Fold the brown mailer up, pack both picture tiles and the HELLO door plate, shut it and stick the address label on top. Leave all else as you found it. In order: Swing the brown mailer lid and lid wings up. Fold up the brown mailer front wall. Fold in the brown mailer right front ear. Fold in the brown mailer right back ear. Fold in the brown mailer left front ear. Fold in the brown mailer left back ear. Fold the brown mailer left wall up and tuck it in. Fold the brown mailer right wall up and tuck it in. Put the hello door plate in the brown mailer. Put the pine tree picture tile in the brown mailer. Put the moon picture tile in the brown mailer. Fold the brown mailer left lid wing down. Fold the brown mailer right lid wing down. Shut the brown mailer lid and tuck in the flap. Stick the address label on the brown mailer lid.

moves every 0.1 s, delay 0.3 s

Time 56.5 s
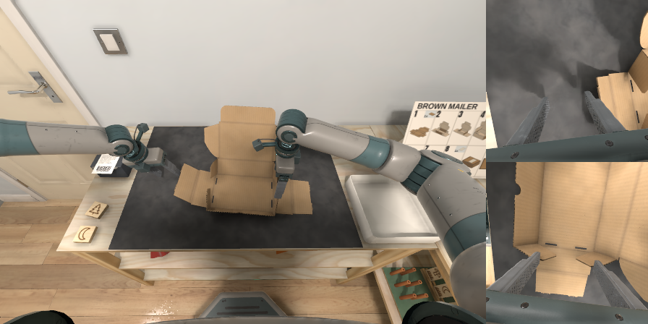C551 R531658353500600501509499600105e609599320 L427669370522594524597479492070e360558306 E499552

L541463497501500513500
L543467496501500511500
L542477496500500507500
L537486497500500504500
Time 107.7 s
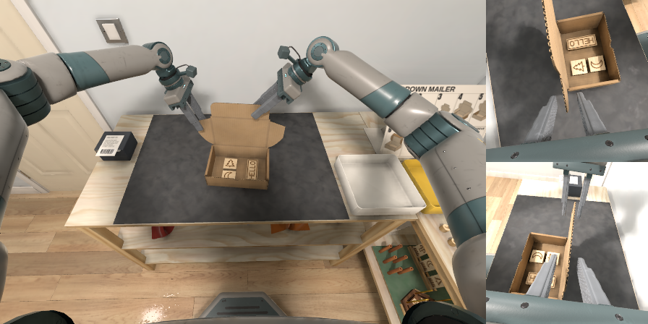C552 R509616397435576505507500600040e606580329 L461634401534594498490501401040e394553331 E499552

hold
hold
hold
hold
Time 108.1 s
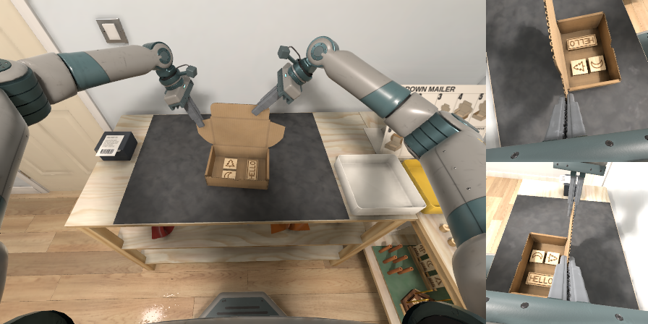C552 R509616397435576504507500600002e606580329 L461634401534594498490501401002e394553331 E499552

R500499499501501500500
R500500497509501499500
R500501495518501498500
R500502493527501497500
R500502492532501496500
R500504492534501496500
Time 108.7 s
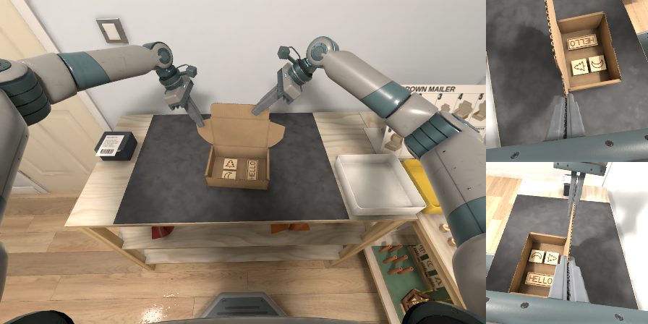C552 R509616397436576506507498600002e607580328 L461634401534594498490501401002e394553331 E499552

R500505493535501496500
R500505493535501496500
R499506494535500497500
R499507495535500497500
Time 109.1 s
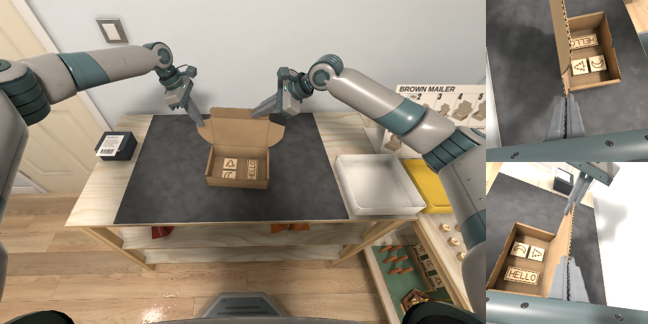C552 R508616395438571533507463593002e617585321 L461634401534594499490502401002e394553331 E499552

R499507495535500497500 L500498497499500500500
R500507495535501497500
R499507496534501497500
R499507497535501497500
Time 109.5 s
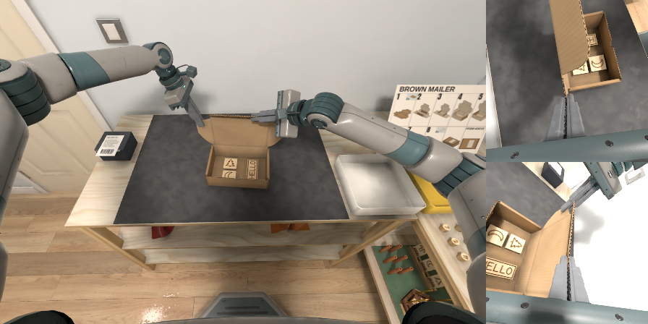C552 R508618392440553560505428569002e622596311 L461634402534594499490502401002e394553331 E499552

R500507498535501497500
R500507499535501497500 L501499497
R500507499535502497500
R500506499531502498500
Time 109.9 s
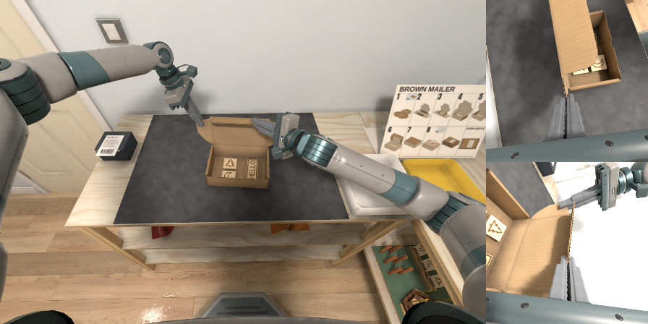C552 R508621391441525576502406533002e621614297 L461634402533594499491502400002e394553331 E499552

R500506498524502498500
R500502499508502500500
R499497500491502501500
R500492501478502503500
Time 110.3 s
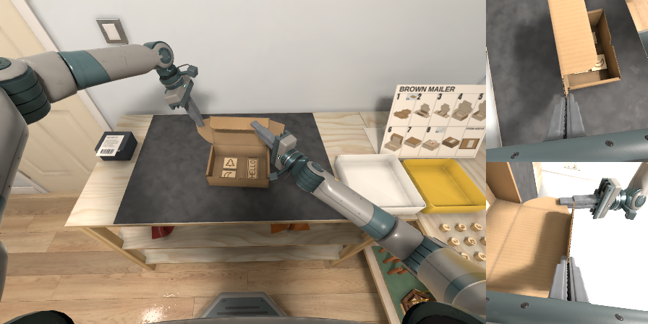C552 R508623391440494580500400492002e610635278 L461634402533595499491502400002e394553331 E499552

R501491502472501503500
R501492502469501504500
R501492503469501503500
R500492503468501503500
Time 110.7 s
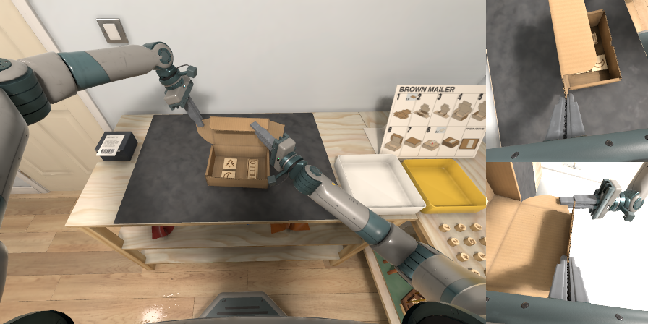C552 R508623390441497581499400496002e611634280 L461634402534594498491502400002e394553331 E499552

R500492503469501503500
R500493502473502503500
R500494502478502502500
R500496501486502502500
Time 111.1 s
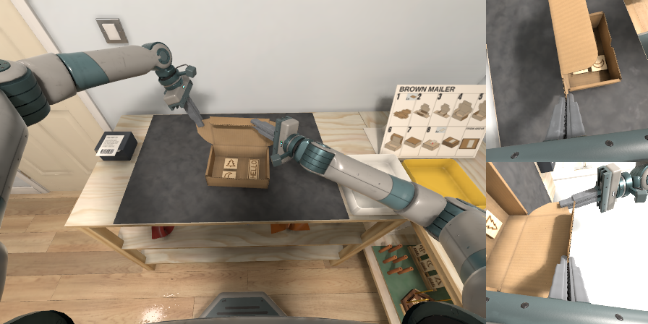C552 R508621391441526576502406534002e622611299 L461634401535594498491502400002e393553331 E499552

hold
hold
hold
hold
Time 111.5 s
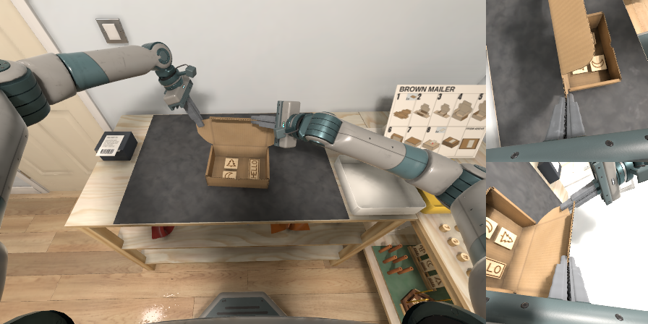C552 R508619392440546566504420560002e624597309 L461634401535594498491502400002e393553331 E499552

R499499500500501500538
hold
hold
R500500499
R505495493
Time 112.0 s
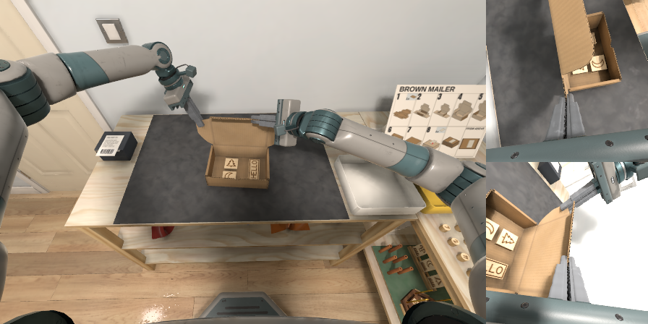C552 R508619391440547565504421561007e624597309 L461634401535594498490502400002e393553331 E499552

R514487483499501501500
R524480475497501500500
R532476472494501500500
R534480481487502497500
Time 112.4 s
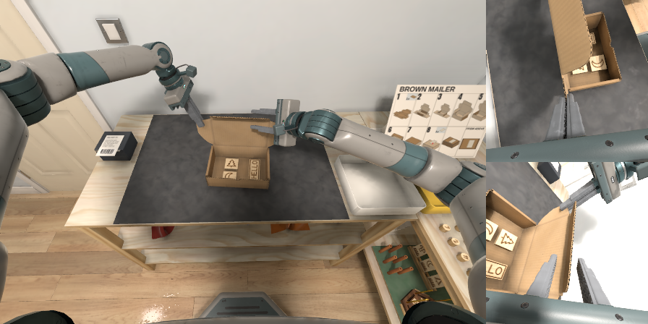C552 R508618391441547566505421561040e624597309 L461634401535594498490501400002e394553331 E499552

R534489496478503494500
R532497510472504492500
R530500517468505491500
R530499517467505490500
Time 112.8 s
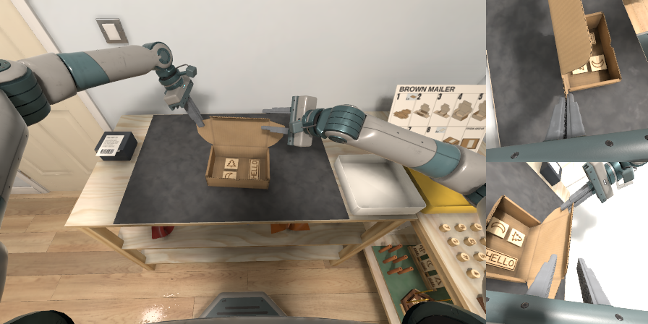C552 R518611383442552563505425566040e633589305 L461634401535594498490501400002e393553331 E499552

R530498516467505490500
R530498515467505490500
R528500514468505490500
R520509512473504492500
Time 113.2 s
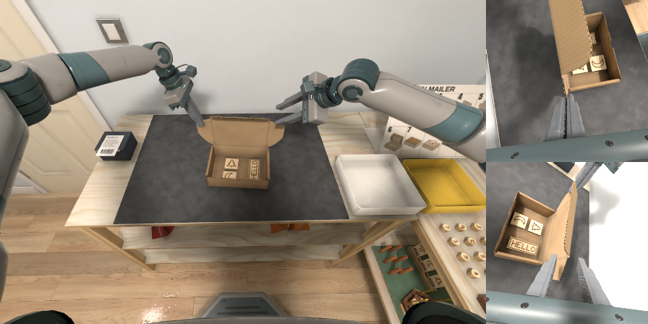C552 R530611388452577543504453588040e632574313 L461634401535594498490501400002e394553331 E499552

R506526508481503494500
R494540504489502496500
R487546502
R486543501
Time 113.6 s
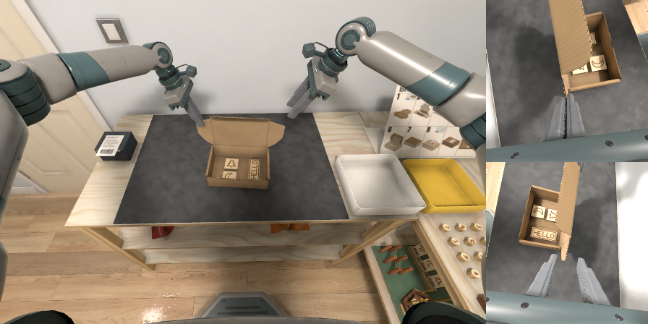C552 R540612394463592512505489599040e621565324 L461634401535594498490501400002e393553331 E499552

R486537500
R490528500501500500500
R494516499
hold
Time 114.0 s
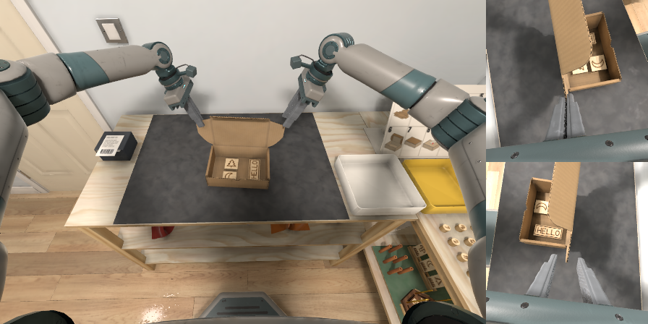C552 R537627396466594503507499600040e613571327 L461634401535594498490501400002e393553330 E499552

hold
hold
R500498499500500500460
hold
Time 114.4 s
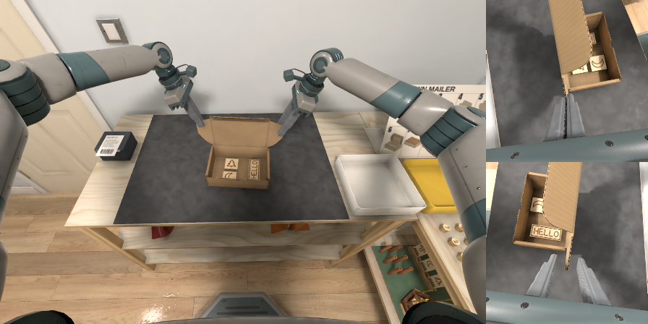C552 R534634396466594503507499600040e611575327 L461634401535594498490501400002e393553330 E499552

hold
hold
hold
hold
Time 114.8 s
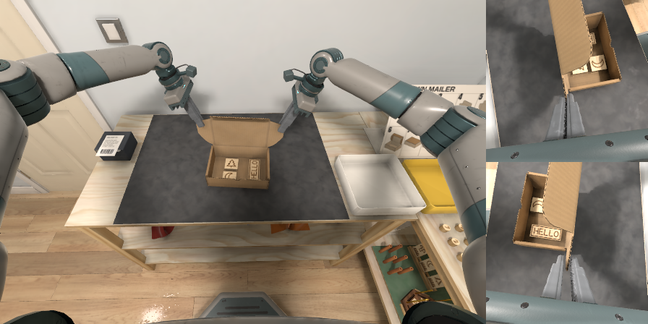C552 R534634396466594503507499600002e611575328 L461634401535594498490501400002e393553330 E499552

R499499498500501500500 L500499498500499501500
R498499496500508500500 L500499495500491501500
R497499494500517500500 L500499492500482501500
R496499491500526501500 L501499488500474500500
R495498489501530501500 L501499486500470500500e482487491
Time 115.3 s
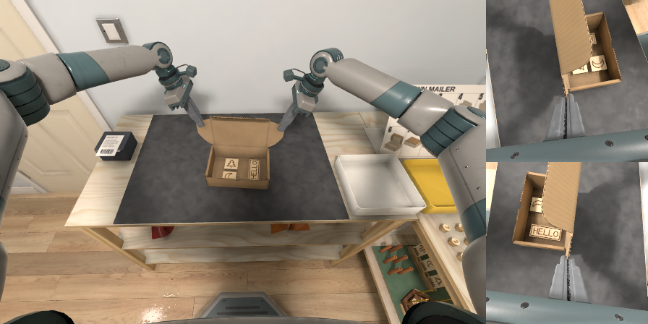C552 R534634396467594504508499600002e611575327 L461634401535594498491501400002e393553330 E499552

R494498489500532501500 L502499485500467500500
R493498490500533501500e504501497 L503499486499466500500
R492499491500534501500 L505499487499466500500
R492499491500534501500 L506500489499466500500
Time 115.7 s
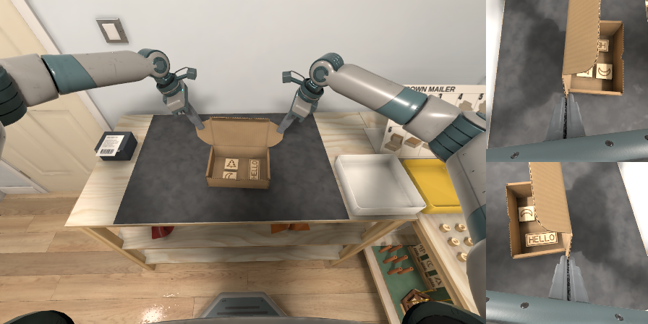C552 R533634393469594514537498593002e615576325 L461634397534594510522502403002e386551327 E499552

R491499491500533501500 L507499489499466500500
R491499492500533501500 L508499490499466500500e513486507
R491499493500533501500 L509499491499467500500e517487509
R490499494500533501500 L510499492499467500500
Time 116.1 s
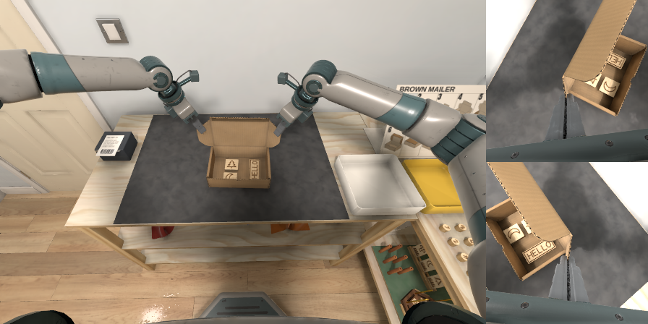C552 R531634390477594526571499570002e616577324 L462634394528593523560501420002e383544324 E499552

R489499495501533501500 L510500493499466500500
R489499495501533501500 L511500493500466500500
R489499496502532501500 L511500494500466499500
R490501494505530501500 L510501492502469499500
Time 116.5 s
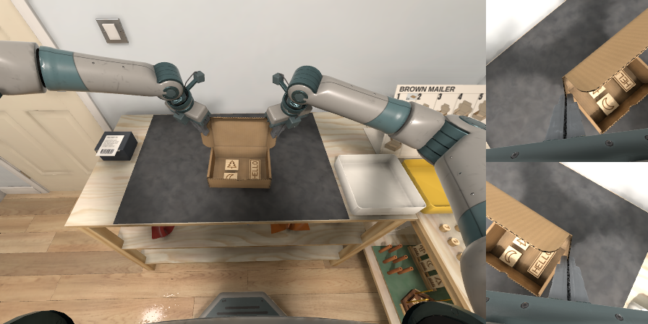C552 R527634388488594533593499536002e611579326 L465634391517593532587501451002e386539326 E499552

R492506488514521500500 L506506487511477498500e513507507
R496511479524511500500 L502512478520487498500
R498515473529503499500e510529483 L499516472526495498500
R500517471530500498500e509532481 L499518470527499498500
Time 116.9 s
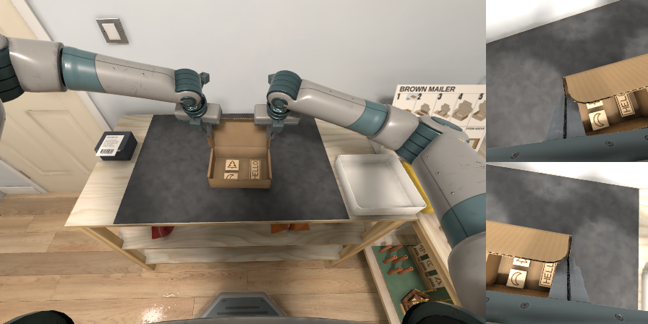C552 R523635386501593538600500498002e602583330 L469634389503592539599501490002e394539330 E499552

R499520474531500497500e503536480 L498521472529500498500
R499522477532500497500e499541478 L498524475530500498500
R499522480529500498500e496539478 L499524478528500498500
R500519483525500498500e494534481 L500521482524500498500e505564490
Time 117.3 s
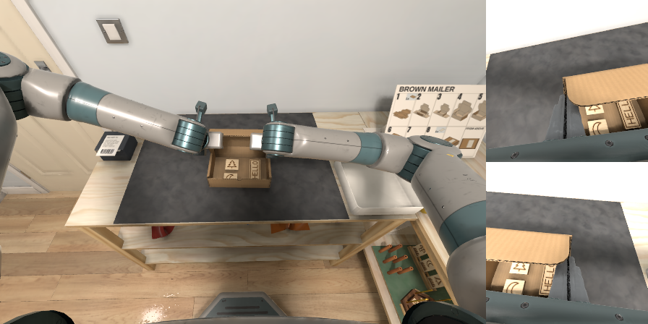C552 R522640378504575566600501493002e603593326 L469639381502574567600500496002e392549331 E499552

R500512489516500498500 L500515488515500498500e502546490
R500506494508500499500 L500508493507500499500e499525493
hold
hold
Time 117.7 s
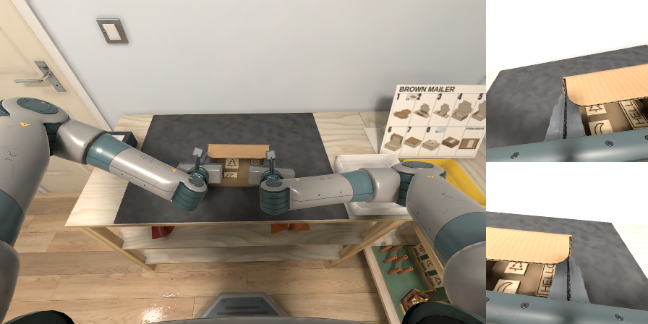C552 R522647372505548588600502494002e603606318 L469646374503547588600499496002e394571329 E499552

hold
L500502498499500500540
L499502498499500500540
L499500499500500500540
L499499500500500500540
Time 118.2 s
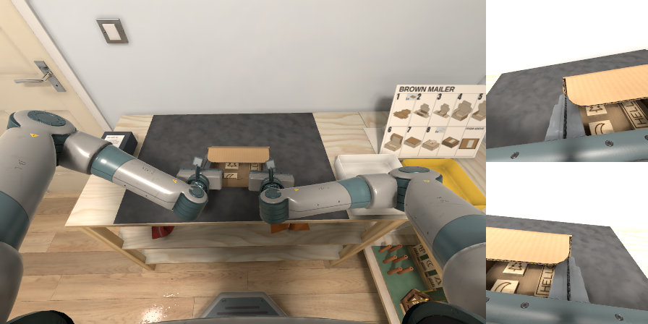C552 R522648371505544590600502494002e603609316 L469648373503543590600499497002e394578327 E499552

L500499499500500500540
L500499499500500500532
hold
hold
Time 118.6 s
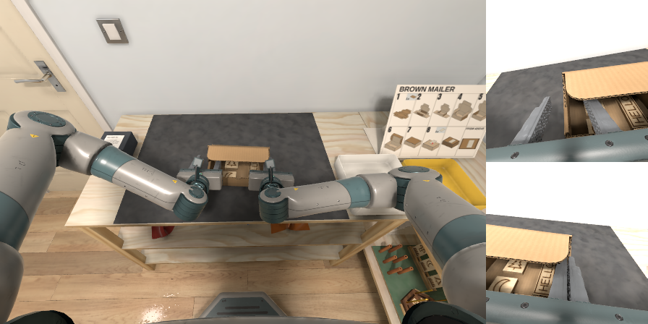C552 R522648371505545589600501494002e603608316 L469648373503544590600499497077e394578327 E499552

L500497494
L499493480e494509494
L493489469499500500500e484513487
L480489468497500500500e471506482
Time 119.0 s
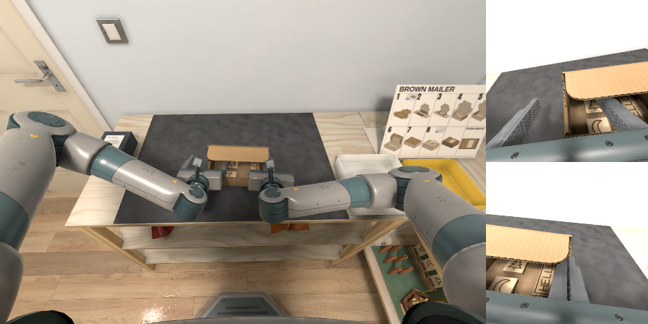C552 R522648371505545589600501494002e603609316 L469648373503544590600499497109e394578327 E499552

L463492476495500500500e458490478
L447496487493500500500e444475471
R500501499503501500500 L440499499490501500500e434470459
R500505498507501500500 L443499512486503499500e433459455
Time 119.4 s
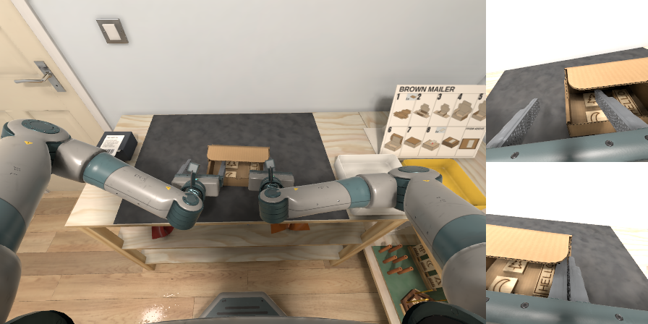C552 R522648371505545589600501494002e602609316 L466646365504545589600499497109e389581323 E499552

R500509497510500500500 L456496524481506498500
R500511496512500500500 L476491534477509496500
R501511496511500500500 L494488539475511495500
R501510496509500500500 L503486538476510495500e508438511
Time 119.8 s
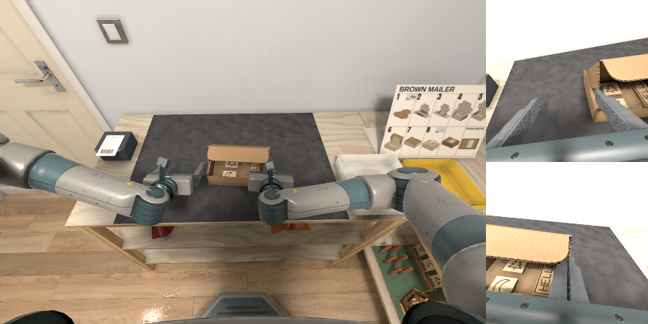C552 R522649371506542591600501493002e602610316 L447645363505556583600499495109e368571311 E499552

R501508496507500500500 L506487533479509495500e517442517
R501507496507499501500 L505488528482508496500e524445520
R501505497506499501500 L504489525484507497500e530450522
R501503497 L503489523486506497500e531460521
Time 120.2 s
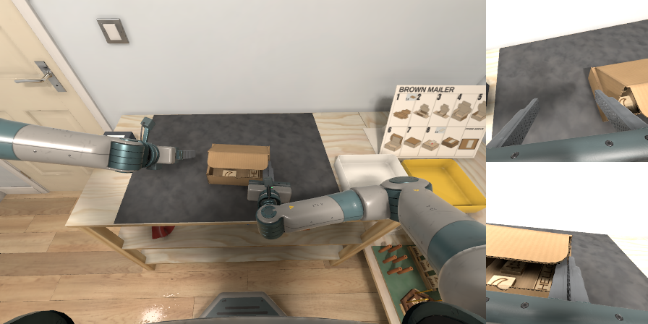C552 R522652370506530595600501493002e601615313 L441643375515574566599492486109e361550307 E499552

L503490521487505498500e527474518
L503491520488505498500e520492515
L504492519488505498500e514507513
L510493519487506497500e514520515
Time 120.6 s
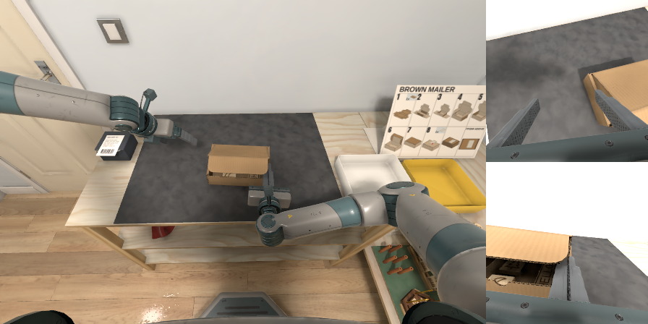C552 R522655369505522597600502494002e600617310 L442639386525586545596483479109e370533313 E499552

L526495520485509496500e526528524
L545496519485511495500e540534533
L561501513489511494500e546529533
L569505505493510495500e547524529
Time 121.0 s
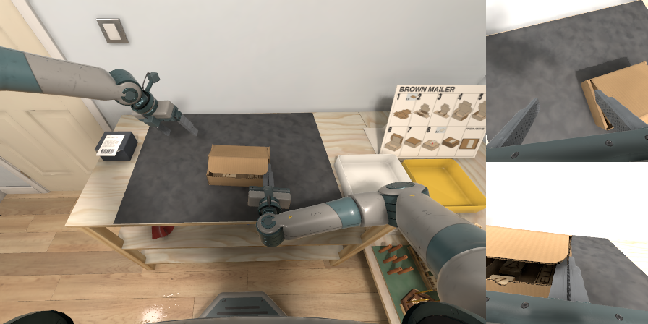C552 R522655369505522597600502494002e600617310 L443636394530591530594477476109e375532318 E499552

L570507499496508495500e545521525
L570507498498508496500e547519523
L569508498498507496500e548522521
L568510498498507496500e549523518
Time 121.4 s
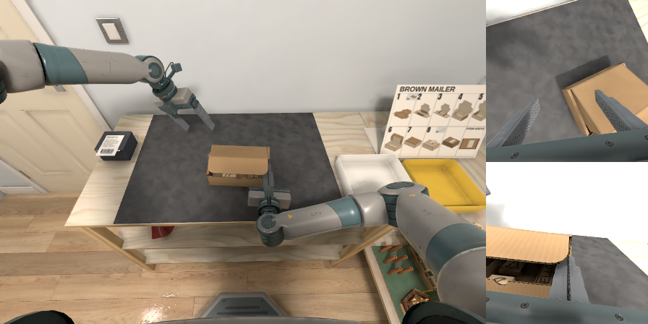C552 R522655369505523597600502494002e600617310 L462636400538592511589467468109e389541328 E499552

L563516496498506496500e547527515
L552523494498506496500e542528511
L532534491
L514539489
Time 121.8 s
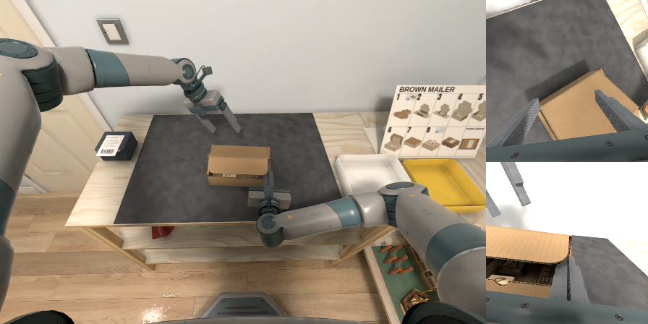C552 R522655369505522597600502494002e600617310 L486640400543590504584461461109e405548336 E499552

L503536490
L500525493
L499517496
L500512496
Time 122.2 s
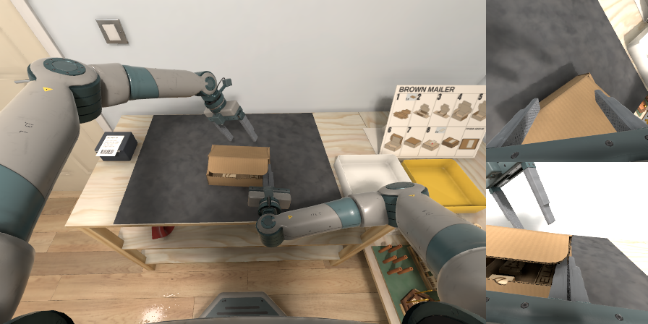C552 R522656369505522597600502494002e599617310 L500651397546589499580458458109e416558338 E499552

L500508497
hold
hold
R500498500500501500516
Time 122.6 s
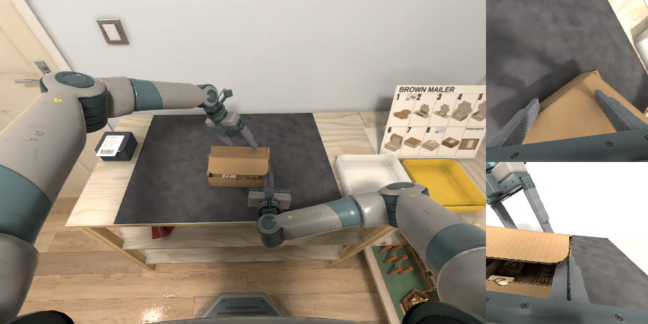C552 R522656369505522597600503495002e600617310 L500659396547588500580458458109e416563338 E499552

hold
R499499499
R499498488
R499496472
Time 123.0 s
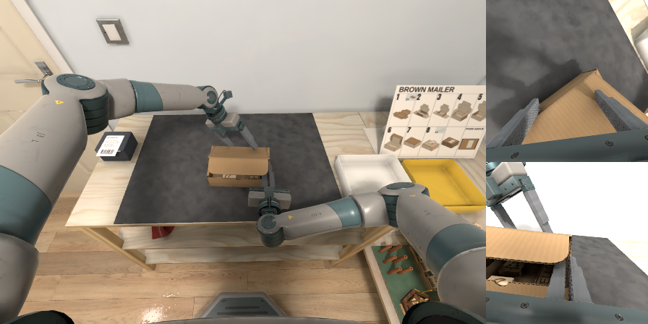C552 R522656369505522597600503494018e600617310 L500659396547588500580457458110e416564338 E499552

R510496464498500500500e513513481
R525496467494500500500e530505478
R538491479486498501500e548484484
R540481489479494503500e559459494
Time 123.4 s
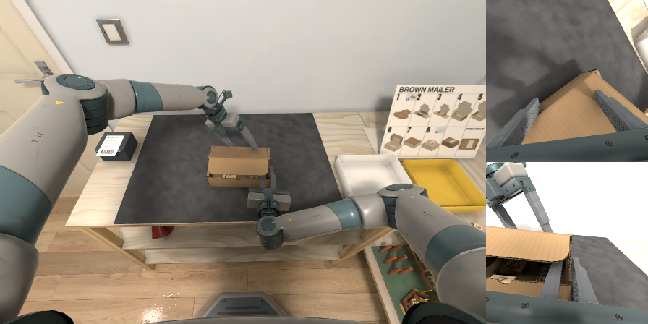C552 R522655365505523597600503494018e600619309 L500659396547588500580457458110e416564338 E499552

R528468493475490506500e559443503
R512457493473488508500e551435509
R494452491473486509500e535435515
R481451491473486508500e522436522 L499501498
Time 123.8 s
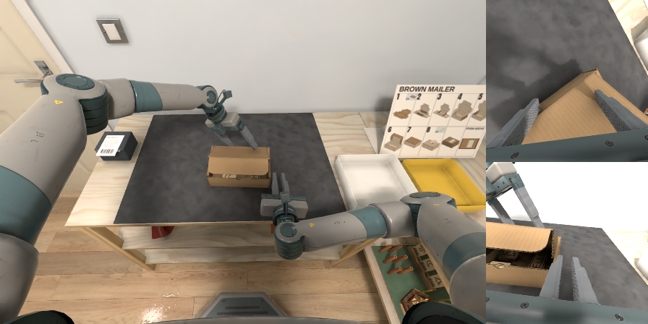C552 R532652357503537593600503496018e614615303 L500659396547588500580457458110e416564338 E499552

R467459491476488507500e500450530
R451473494482493505500e470474540
R438488497488497503500e445496545
R431497500492499501500e431507545
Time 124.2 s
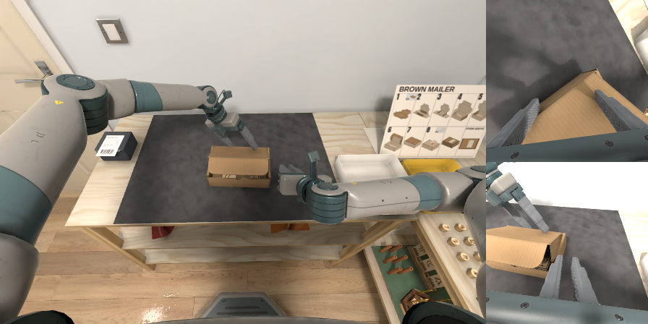C552 R534637354485564575599513509018e628593308 L500659396547588500580457458110e416564338 E499552

R433504501494499500500e431511537
R439513500495500500500e438514527
R453524501496500500500
R470535501497500501500
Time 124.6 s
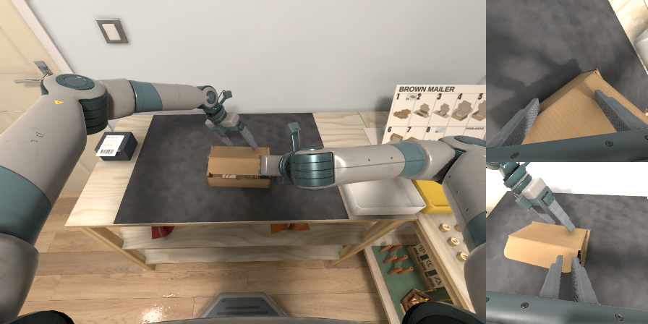C552 R515631353477575562597520512018e613588322 L500659396547588500580457458110e416564338 E499552

R486540503
R496537506498500501500
R500530511496500500500e505508494
R501524517493499500500e505498499
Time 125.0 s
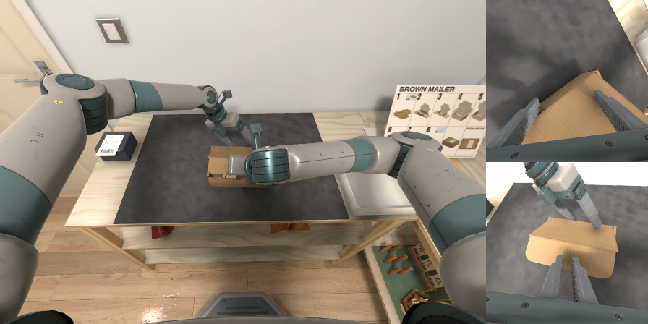C552 R497638354477579557597520511018e595594328 L500659396548588500580457458110e416564338 E499552

R501517520490499500500e505491503
R501511520488500501500e503488505
R501505517489500501500e501489505
R500501511493500501500
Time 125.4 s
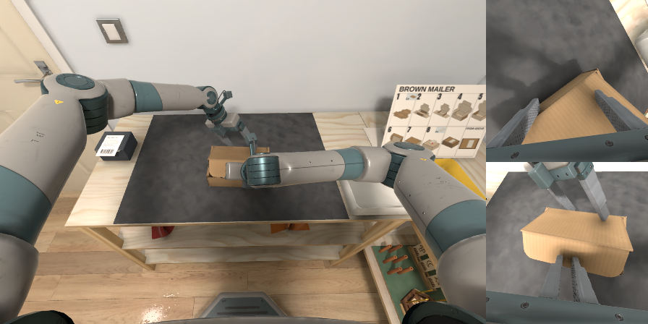C552 R495650357477581553597521510018e595598326 L500659396547588500580458458110e416564338 E499552

hold
hold
hold
R501504499501499500500 L500504497500501500500
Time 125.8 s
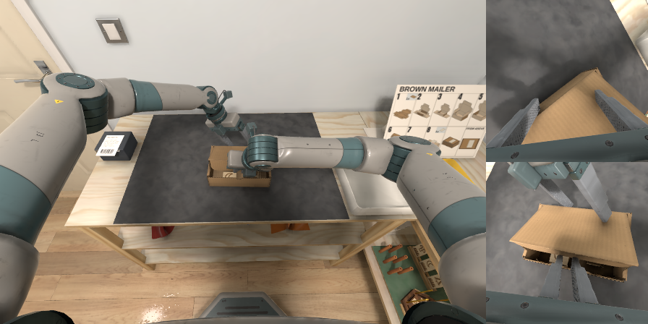C552 R496653363476588542597523508018e596595328 L500659396547588500580458457110e416564338 E499552

R502509496501498501500 L499509497499502500500
R502513495 L499512497
R502513496 L499513498e509510500
R502509498 L499512498
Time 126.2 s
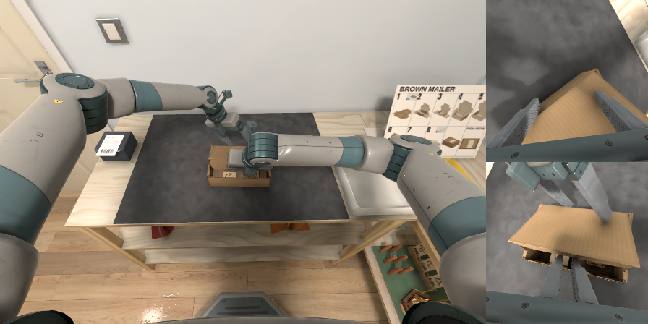C552 R496653363476588541597523508018e596595328 L500659396547588500580458457110e416564338 E499552

R502503498
R502493491 L499510498
R505484482 L499513498
R514478476502500500500 L499515499
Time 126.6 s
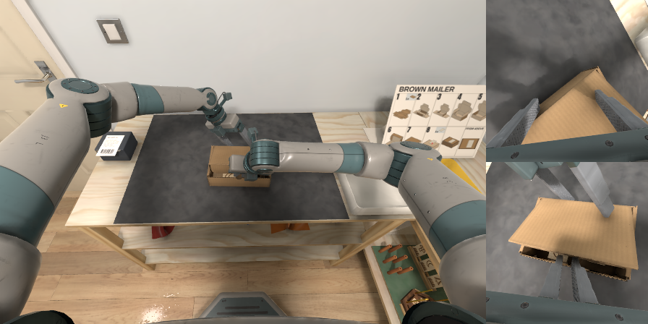C552 R496658361475588541597524509018e597598326 L500662396548588499579456456110e417566338 E499552

R526476476504500500500e525490493 L499516498
R539477479505500500500e538487487 L500514499
R547478483506500500500e546484482 L500511499
R546481487505500499500 L500503499
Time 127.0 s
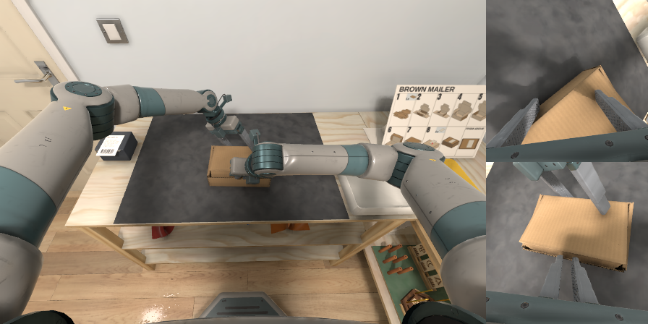C552 R498654356474587542597524509018e600597325 L500664396548588498578456456110e418568338 E499552

R538484490504500499500 L500496499
R523490495 L500490499
L500486499
L499487499501500501500
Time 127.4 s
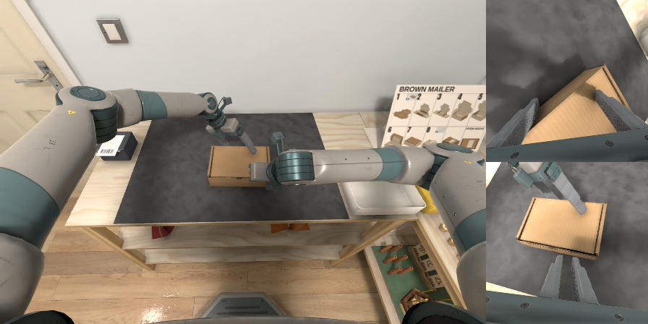C552 R513646350474584548597523511018e614592320 L500666396548587498578456457110e419570338 E499552

hold
hold
hold
hold
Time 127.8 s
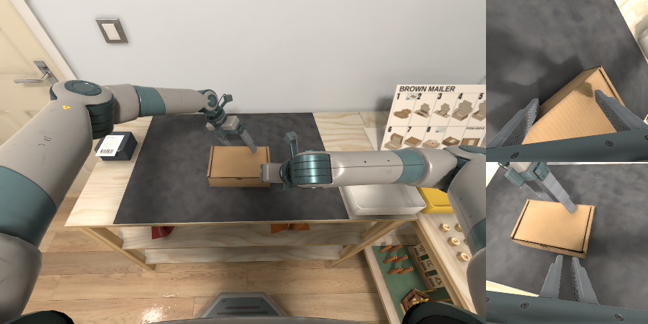C552 R518644349475583549597522511018e620590316 L500663396547588498579457457109e417567338 E499552

hold
R505501512496501498500 L499482502501500500500
R510502526490501495500 L495467504502500501500e494478501
R515502541485502493500 L479462502506503504500e483464500
R517503548482502492500 L459472496510506508500
